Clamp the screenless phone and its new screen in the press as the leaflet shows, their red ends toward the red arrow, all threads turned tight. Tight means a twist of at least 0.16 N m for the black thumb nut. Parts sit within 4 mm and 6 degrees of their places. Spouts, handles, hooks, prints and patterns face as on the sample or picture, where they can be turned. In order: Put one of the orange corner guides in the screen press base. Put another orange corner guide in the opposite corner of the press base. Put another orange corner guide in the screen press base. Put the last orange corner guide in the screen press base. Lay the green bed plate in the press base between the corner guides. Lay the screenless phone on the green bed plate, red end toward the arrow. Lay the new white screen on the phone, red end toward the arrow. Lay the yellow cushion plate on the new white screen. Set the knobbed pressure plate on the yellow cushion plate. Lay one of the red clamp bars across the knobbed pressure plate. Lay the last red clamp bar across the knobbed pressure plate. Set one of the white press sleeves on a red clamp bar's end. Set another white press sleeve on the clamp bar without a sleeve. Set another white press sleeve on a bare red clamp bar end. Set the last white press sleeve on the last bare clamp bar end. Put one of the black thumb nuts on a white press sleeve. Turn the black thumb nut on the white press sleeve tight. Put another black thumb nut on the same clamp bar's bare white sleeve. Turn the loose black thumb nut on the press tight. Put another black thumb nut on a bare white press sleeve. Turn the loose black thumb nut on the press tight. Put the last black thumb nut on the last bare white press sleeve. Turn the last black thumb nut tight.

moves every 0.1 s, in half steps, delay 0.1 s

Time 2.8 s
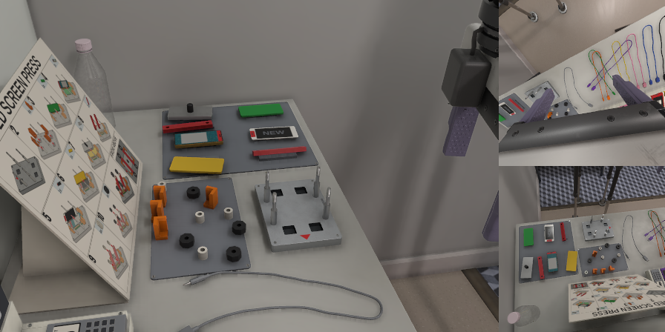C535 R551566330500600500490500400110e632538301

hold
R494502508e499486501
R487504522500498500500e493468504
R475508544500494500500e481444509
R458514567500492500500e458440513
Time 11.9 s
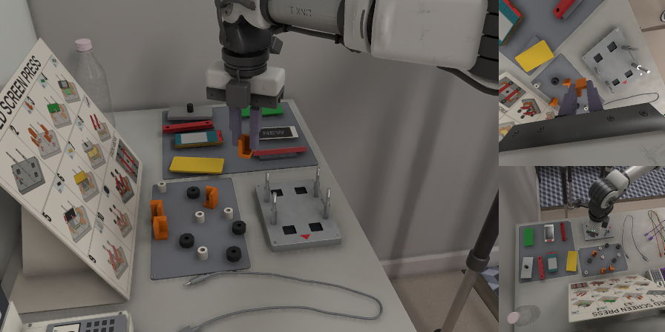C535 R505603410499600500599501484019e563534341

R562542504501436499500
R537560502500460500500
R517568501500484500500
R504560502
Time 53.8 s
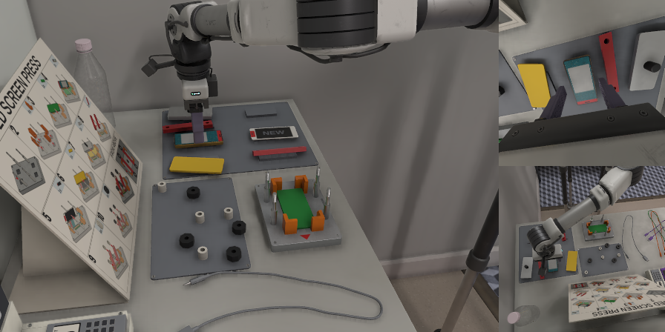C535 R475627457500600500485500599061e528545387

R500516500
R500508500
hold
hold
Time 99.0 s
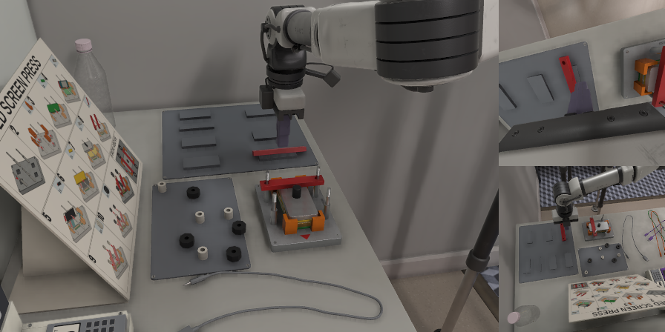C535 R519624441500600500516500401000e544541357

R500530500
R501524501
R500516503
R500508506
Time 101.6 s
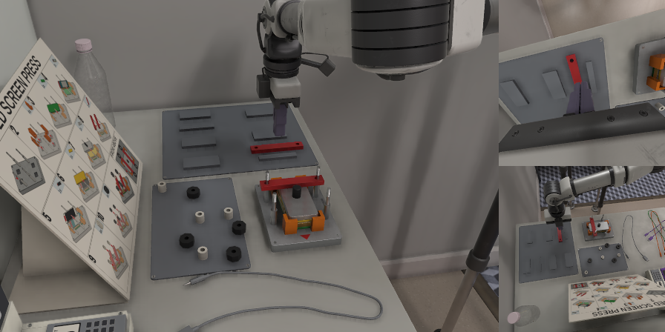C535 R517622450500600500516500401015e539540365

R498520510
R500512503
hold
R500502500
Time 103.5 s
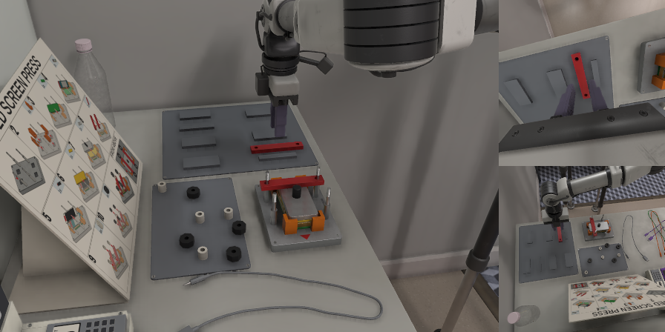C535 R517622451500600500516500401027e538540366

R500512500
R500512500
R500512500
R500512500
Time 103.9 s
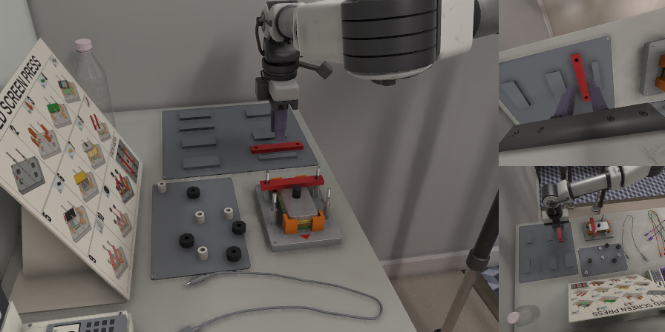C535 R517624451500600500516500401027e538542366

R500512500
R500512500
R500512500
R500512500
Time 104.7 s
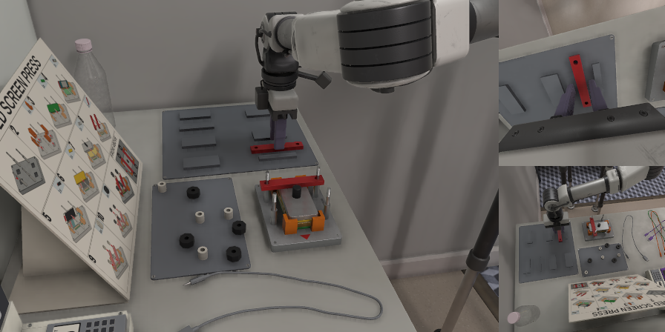C535 R517630451500600500515500401027e537545366

R500508500
R500506500
R500506500
R500506500
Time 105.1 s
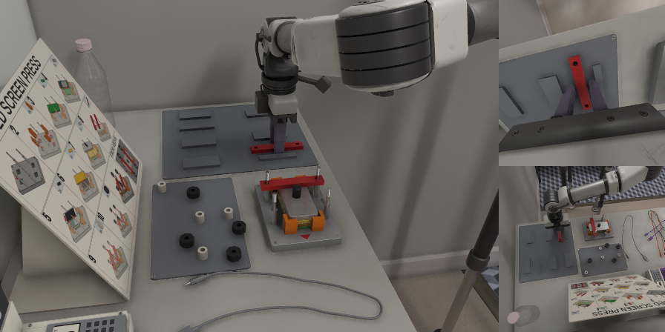C535 R517631451500600500515500401027e537546367

R500504500
R500502500
hold
hold
R500500500500500500485
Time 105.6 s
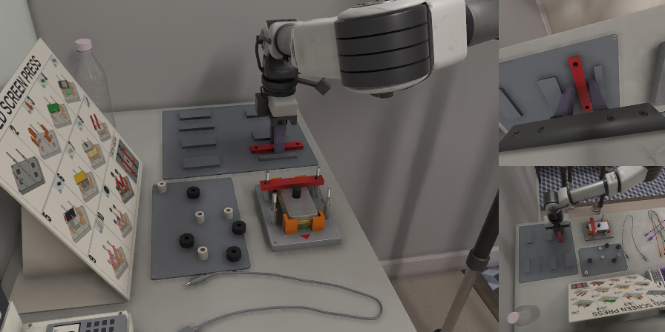C535 R517632451500600500515500401027e537546367

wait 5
R500500500500500500493
hold
hold
R500490500
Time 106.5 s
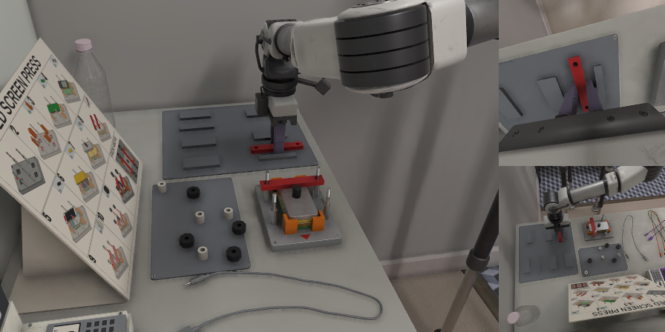C535 R517632451500600500515500401017e537546367

R500480497
R501470492
R503464482
R504456454
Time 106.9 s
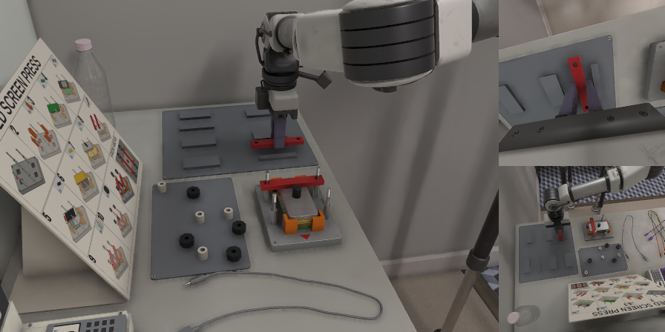C535 R517626449500600500515500401017e539543365

R508450421
R509450401
R511456394e580470421
R509464393
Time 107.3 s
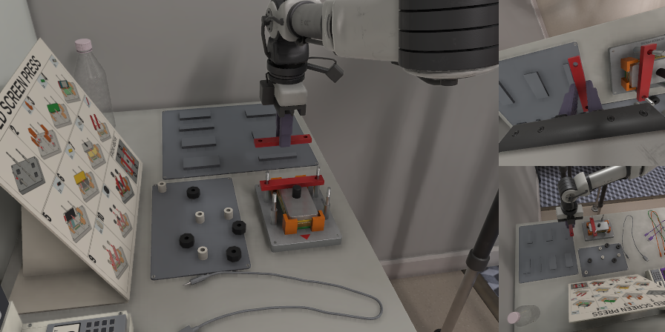C535 R519616430500600500516500401017e553535349

R511468392
R511470394
R510474397
R509480401
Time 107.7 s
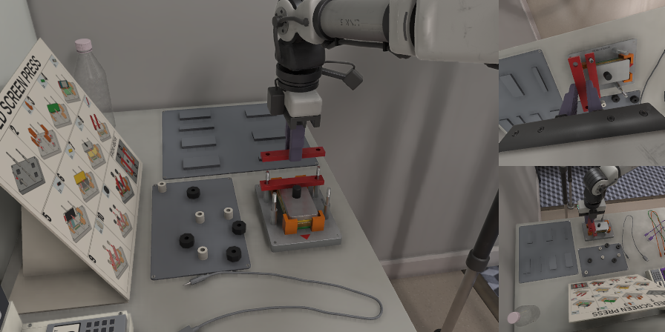C535 R521610408500600500515500401017e573529336

R508486410
R507498432
R504508456
R500510479
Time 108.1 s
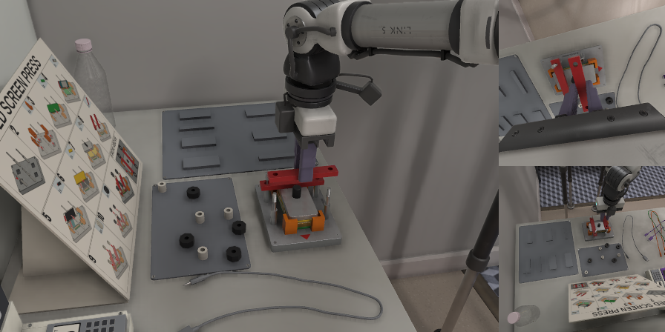C535 R523609393500600500515500401017e586528331

R499508493
hold
hold
hold
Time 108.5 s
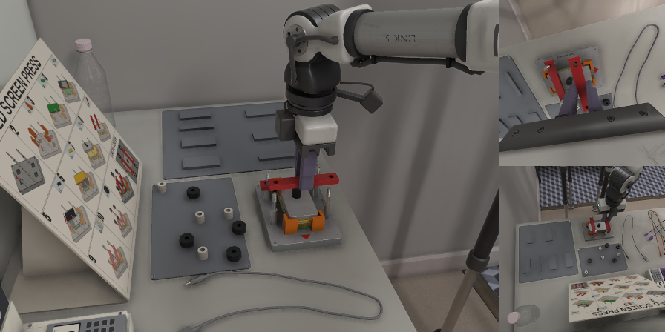C535 R523610392500600500515500401017e586529330

R500500500
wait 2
R500502500
R500508500
R500512500500502500500
R500512500
R500510500
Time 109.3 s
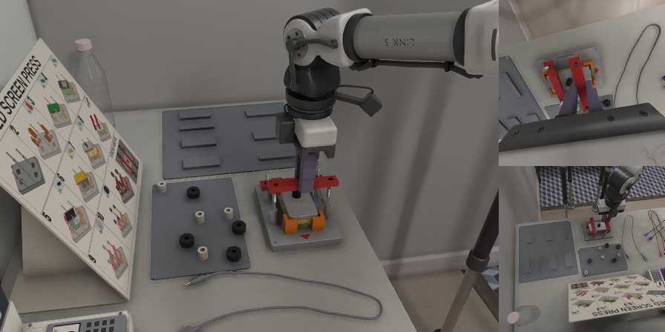C535 R523612392500600500515500401017e586530330

R500510500
R500512500
R500512500
R500510500
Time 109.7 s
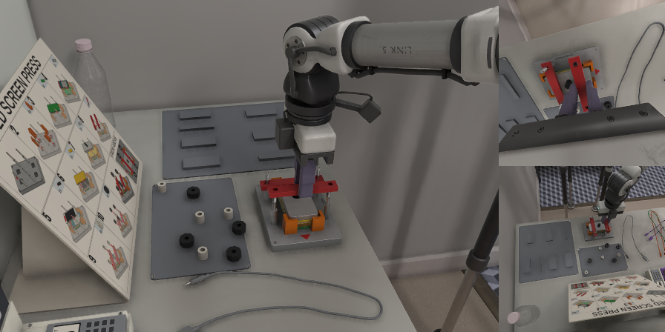C535 R523614392500600500515500401017e585531330

R500510500
R500512500
R500512500
R500512500
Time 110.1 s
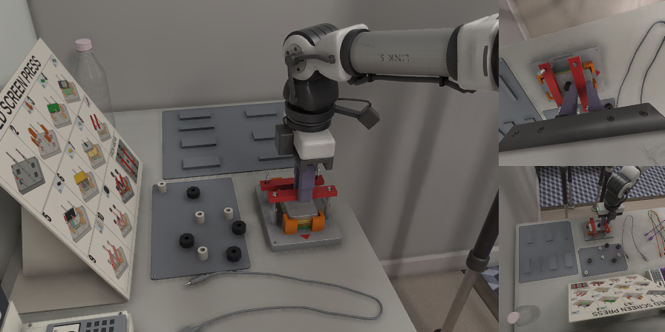C535 R523617392500600500515500401017e585532330

R500510500
R500510500
R500512500
R500512500
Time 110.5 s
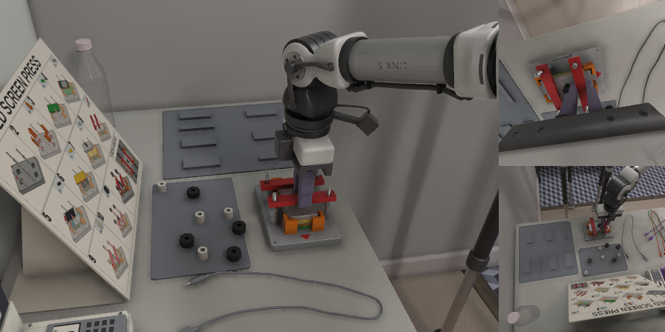C535 R523619392500600500515500401017e584534330

R500512500
R500510500
R500506500
hold
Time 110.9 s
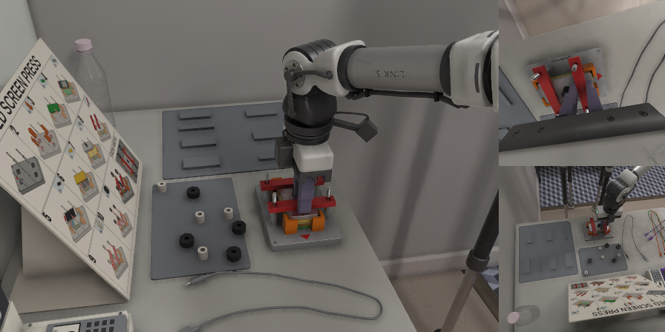C535 R523622392500600500515500401017e584535330

hold
R500502500500500500510
R500502500500500500508
hold
hold
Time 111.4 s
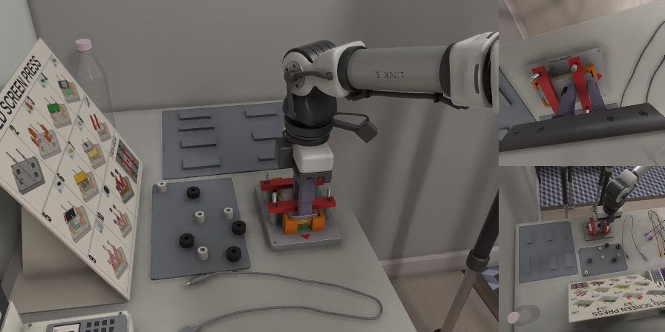C535 R523622392500600500515500401025e584535330

R500492500
R500478500
R496454501
R487428503
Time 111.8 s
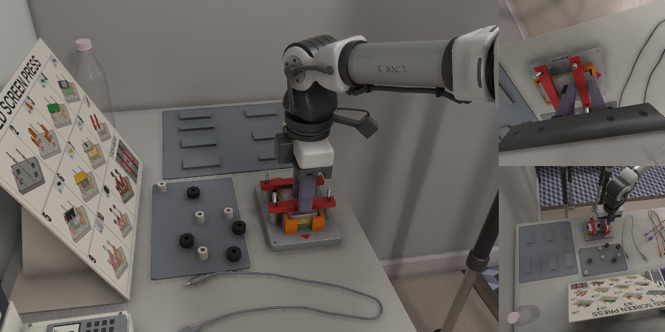C535 R522617392500600500515500401025e584532330

R466428506
R431462516
R407502521
R402532522
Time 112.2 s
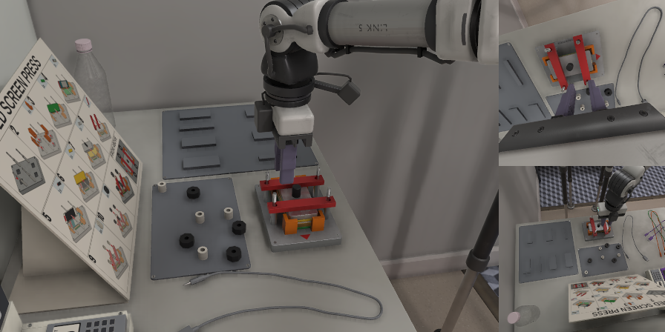C535 R510608395500600500515500401025e575529335

R414548517
R430560514
R450562510e459546523
R473552505e477542513
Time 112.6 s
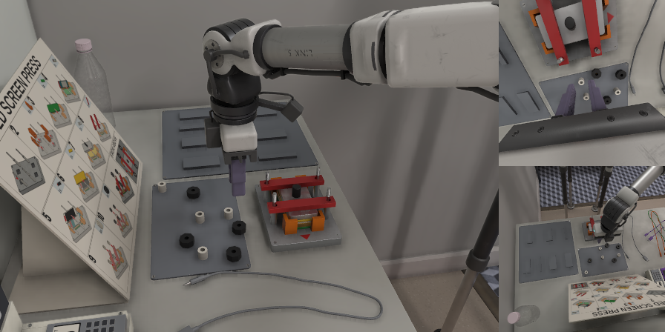C535 R494620398500600500515500401025e562538341

R489536502e490524506
R497520500e494510502
R500510500
R499502499
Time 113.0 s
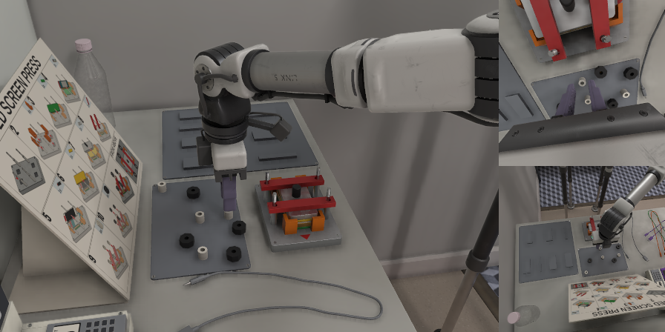C535 R493624398500600500515500401025e560541342

hold
hold
hold
hold
R500508500
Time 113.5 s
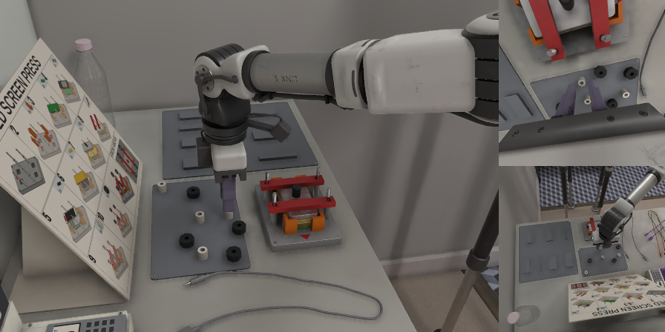C535 R493625398500600500515500401025e560541342

R500518500
R500524500
R500526500
R500522500
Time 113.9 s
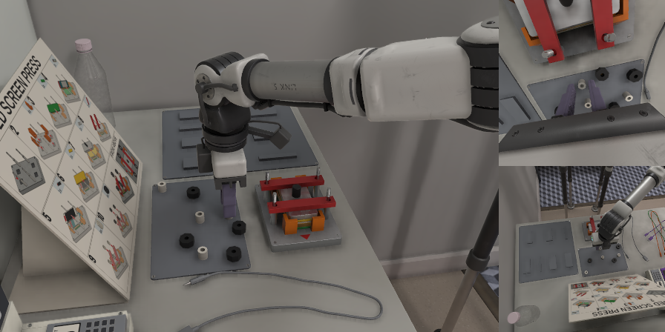C535 R493629398500600500515500401025e560544342

R500516500
hold
R500502500
R500500500500500500484
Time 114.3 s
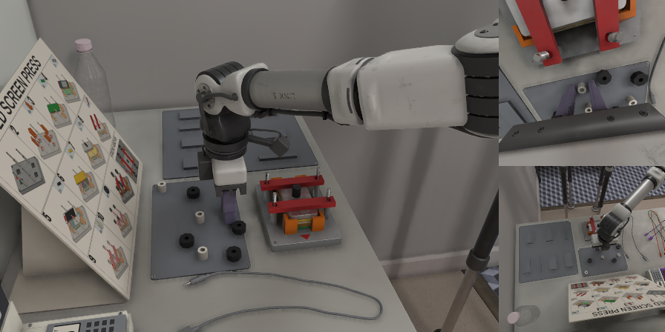C535 R493632398500600500515500401025e560545343

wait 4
R500500500500500500494
hold
hold
R500488500
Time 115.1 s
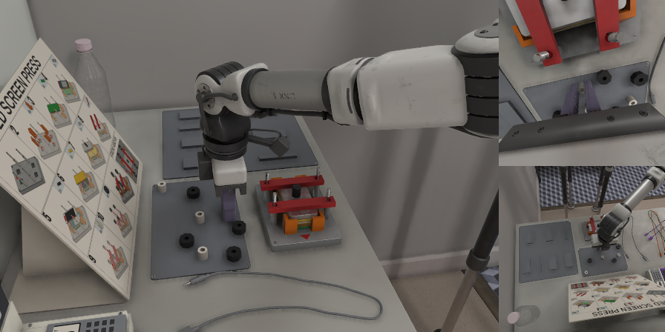C535 R493632398500600500515500401013e560545343

R503472500
R512450505
R525434510
R539426517
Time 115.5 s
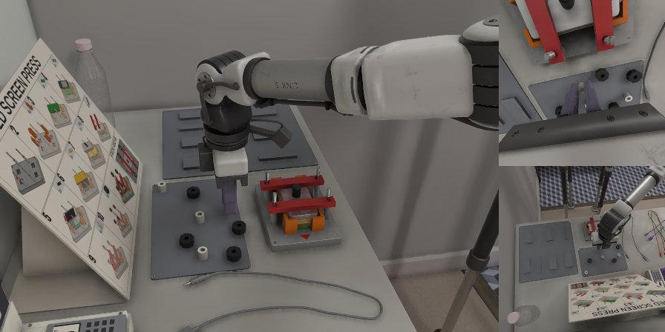C535 R495624399500600500515500401013e562539341

R550428520
R554440522
R551454522
R539480517
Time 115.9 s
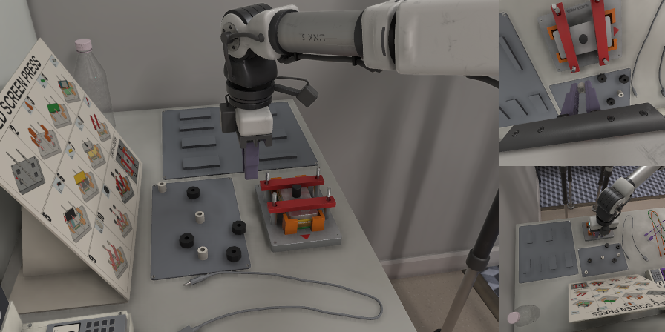C535 R505610403499600500515500401013e567530339

R525500510
R512510505
R504508502
R500506500
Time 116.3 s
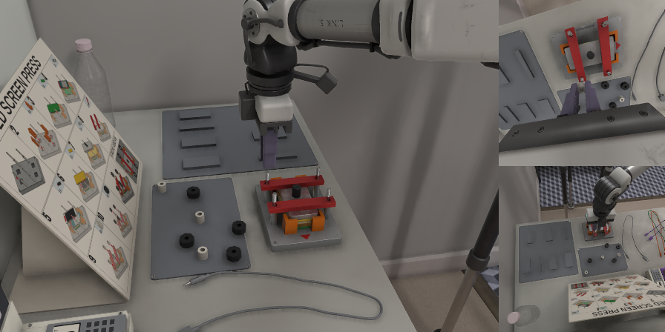C535 R510609405500600500515500401013e568530338

hold
hold
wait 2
R499510499
R499518499
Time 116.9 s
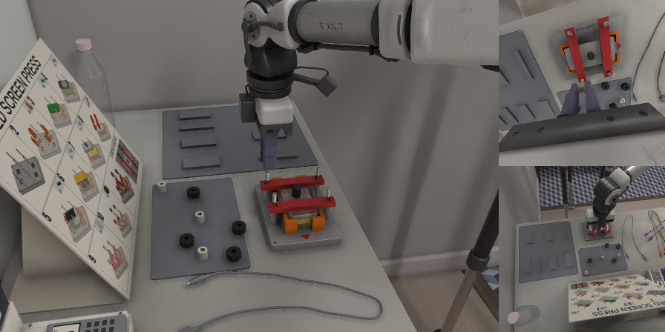C535 R509610405500600500515500401013e568531338

R499522501
R499520501
R500524500
R500528500
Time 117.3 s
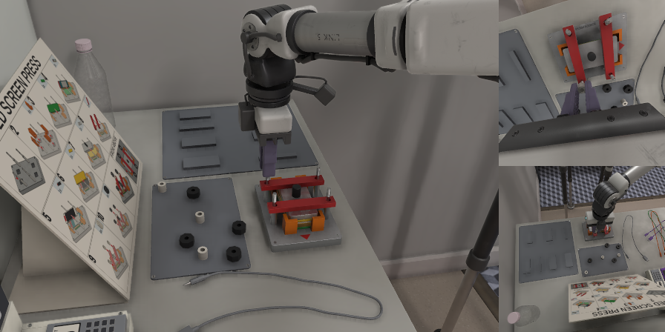C535 R509615405500600500515500401013e567533338

R500524500
R500516500
R500508500
hold
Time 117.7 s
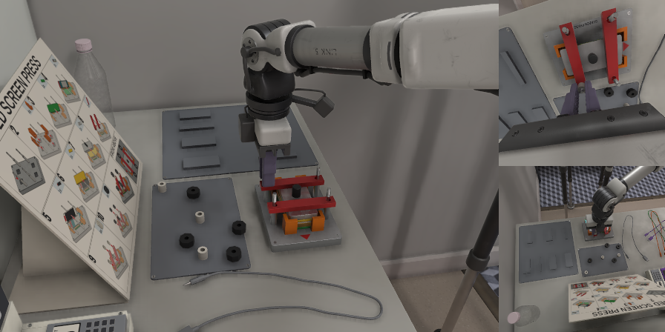C535 R509619405500600500515500401013e566535338

hold
R500504500500500500512
hold
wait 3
R500500500
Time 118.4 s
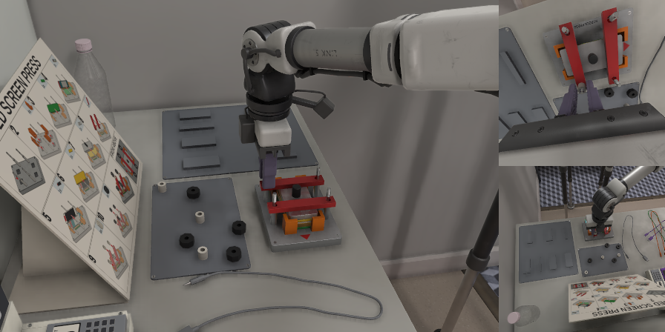C535 R509619405500600500515500401025e566536338

R500492500
R500480500
R492462497500500500504
R474442491
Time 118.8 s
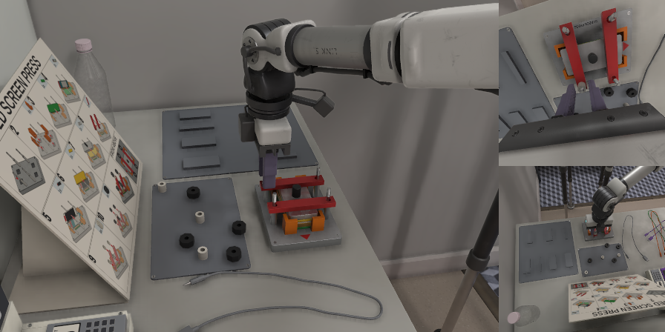C535 R509615405500600500515500401029e567533338

R450450483
R426482477
R412514473
R414534472
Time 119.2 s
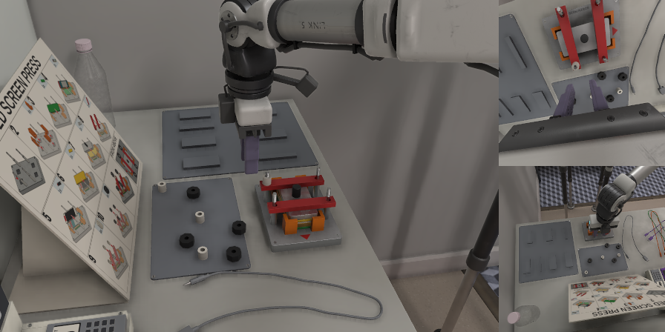C535 R497609401500600500515500401029e562532342

R426544477
R443554481
R461554486
R478546493
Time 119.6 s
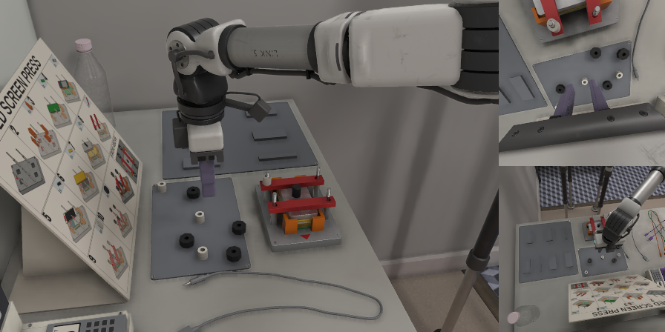C535 R483619396500600500515500401029e555540346

R493530498
R500516500
R500508500
hold
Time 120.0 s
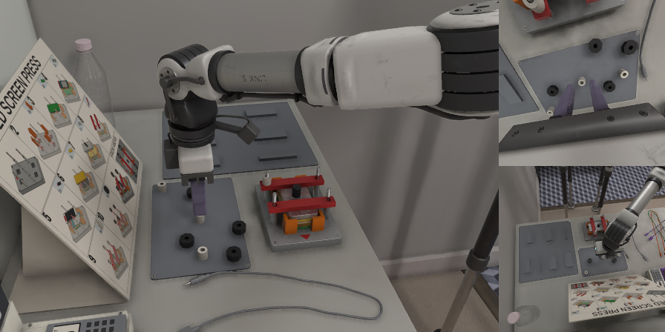C535 R481625395500600500515500401029e554542347

hold
hold
R500500500
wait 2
R500508500
R500516500
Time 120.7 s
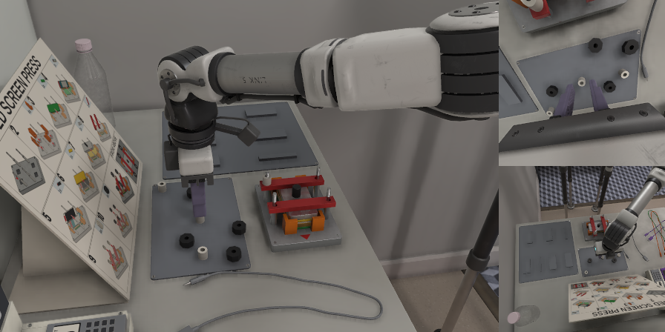C535 R481625395500600500515500401029e554542347

R500524500
R500526500
R501522501
R500516500
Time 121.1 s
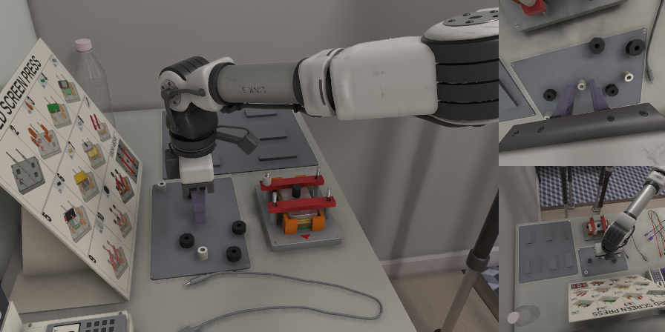C535 R481630395500600500515500401029e554545347

hold
hold
R500500500500500500480
hold
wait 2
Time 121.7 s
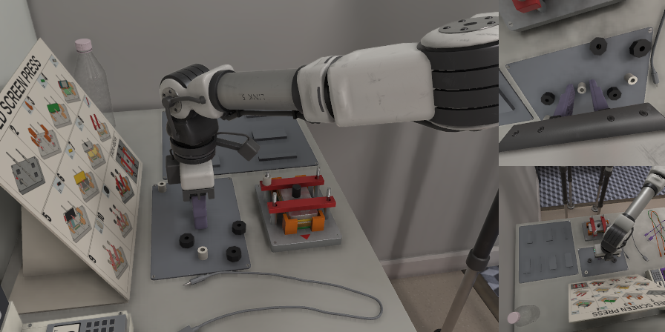C535 R481632395500600500515500401029e553546348

hold
hold
hold
hold
hold
R500500500500500500490
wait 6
R511488498
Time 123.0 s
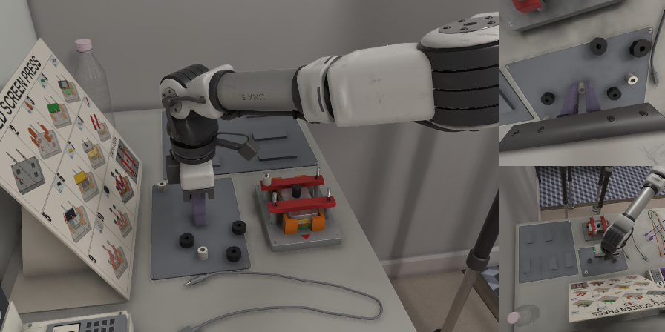C535 R481632395500600500515500401013e553546348

R526476496e520490480
R549456492
R569442487
R577432485
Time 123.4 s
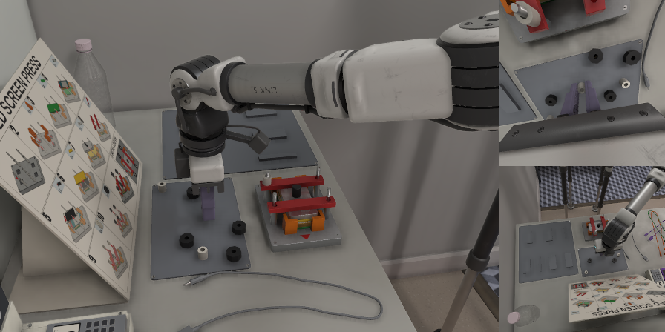C535 R488625394499600500515500401013e561540341

R580432485
R579438486
R573448486
R556470491
